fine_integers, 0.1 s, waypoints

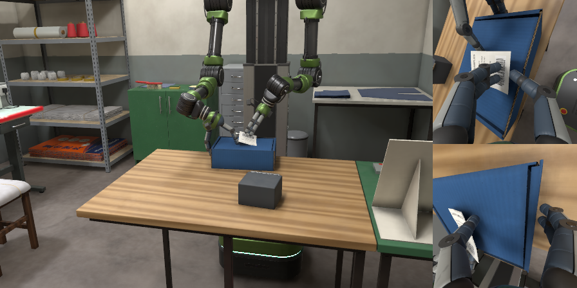R 532 -102 877, -1 41 -91, 5 -91 -41, 103, tips 0 -54 148, 12 66 146, -12 66 147. L 434 -13 912, 54 -44 -72, -84 -25 -48, 13, tips 0 16 145, 12 -14 147, -12 -15 147. Base. Camera 1974 223 1344, -93 -23 -30, -23 97 -2
53153,-10160,87703,-27156,-700,54,10296,0,-5428,14848,1152,6571,14642,-1152,6586,14665,43439,-1328,91230,-21680,19049,-11615,1343,0,1604,14529,1152,-1434,14679,-1151,-1466,14657,0,0,0

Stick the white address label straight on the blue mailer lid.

52699,-10076,86237,-27224,-725,157,11079,0,-6328,14648,1152,6674,14650,-1151,6589,14661,43543,-1352,90876,-23433,20387,-14071,0,0,404,14029,1151,-434,14279,-1152,-465,14257,39,54,4
